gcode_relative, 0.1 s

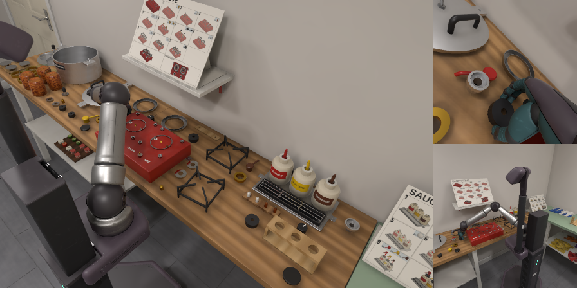R 478 524 17, 0 0 -100, 98 17 0, 48, tips 15 14 124, 24 78 125, 6 78 125, -10 40 66, -22 39 60. Base. Camera -199 -621 942, 60 46 -65, 64 -77 5

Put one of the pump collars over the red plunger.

G91 G1 X0.0 Y0.0 Z0.0 A0.0 B0.0 C0.0 S33.1
M100 (thumb) 0.4 6.2 -0.4
M100 (index) 0.1 2.2 0.1
M100 (middle) 0.0 -1.5 -0.4
M100 (ring) 0.2 0.0 -1.7
M100 (little) -0.2 0.0 -1.6
